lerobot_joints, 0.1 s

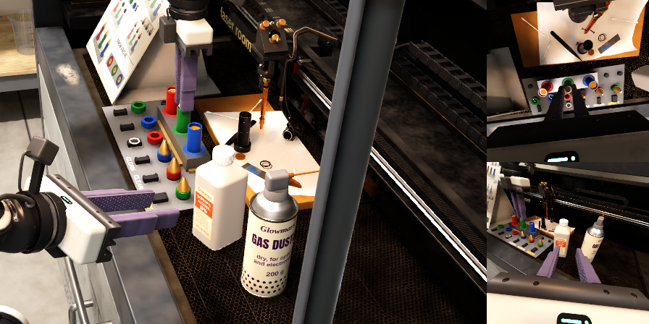R joints 87 66 -104 136 15 -27 -110, 472 -70 141, 64 67 -37, 72 -69 0, 41. L joints 102 55 -98 98 -83 91 -115, 475 296 98, 0 0 -100, 39 -92 0, 19. Torso joints 284. Base. Camera 559 -793 726, 2 82 -57, 100 3 8
{"right_j1.pos": 87.4, "right_j2.pos": 65.8, "right_j3.pos": -104.1, "right_j4.pos": 136.1, "right_j5.pos": 14.9, "right_j6.pos": -26.8, "right_j7.pos": -110.3, "right_grip.pos": 32, "left_j1.pos": 102.1, "left_j2.pos": 54.9, "left_j3.pos": -97.6, "left_j4.pos": 97.7, "left_j5.pos": -82.8, "left_j6.pos": 91.4, "left_j7.pos": -114.8, "left_grip.pos": 15, "t1.pos": 283.6, "forward.pos": 0.0, "left.pos": 0.0, "turn_left.pos": 0.0}

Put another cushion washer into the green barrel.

{"right_j1.pos": 87.4, "right_j2.pos": 65.8, "right_j3.pos": -104.1, "right_j4.pos": 136.1, "right_j5.pos": 14.9, "right_j6.pos": -26.8, "right_j7.pos": -110.3, "right_grip.pos": 32, "left_j1.pos": 102.2, "left_j2.pos": 54.9, "left_j3.pos": -97.6, "left_j4.pos": 97.7, "left_j5.pos": -82.7, "left_j6.pos": 91.4, "left_j7.pos": -114.8, "left_grip.pos": 26, "t1.pos": 283.6, "forward.pos": 0.0, "left.pos": 0.0, "turn_left.pos": 0.0}
